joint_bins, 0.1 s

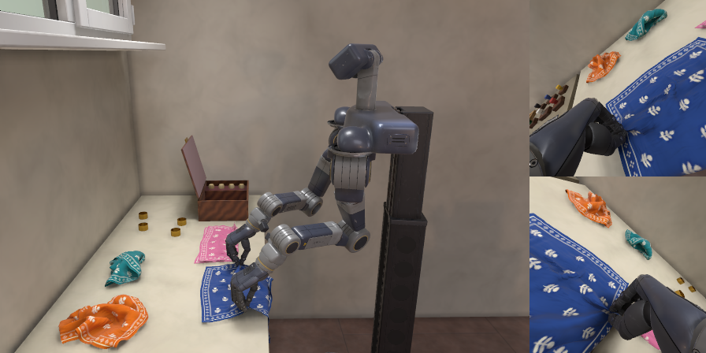R joints 8 27 -68 93 -4 -78 50, 440 54 837, 1 0 -100, 98 21 1, 0, tips 16 33 123, 21 46 124, 5 44 124, -12 47 122, -27 49 109. L joints 85 -27 -46 120 0 -67 -32, 369 294 836, 1 0 -100, -96 -27 -1, 0, tips 14 -40 124, 21 -45 124, 5 -48 126, -13 -47 122, -28 -49 110. Torso joints 613. Base. Camera 165 1309 1542, 13 -95 -29, -99 -14 0

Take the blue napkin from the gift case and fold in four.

127 129 129 130 129 126 128 0 128 128 128 128 128 128 128 128 128 128 128 128 128 128 128 128 129 127 130 128 126 128 0 128 128 128 128 128 128 128 128 128 128 128 128 128 128 128 128 128 128 128
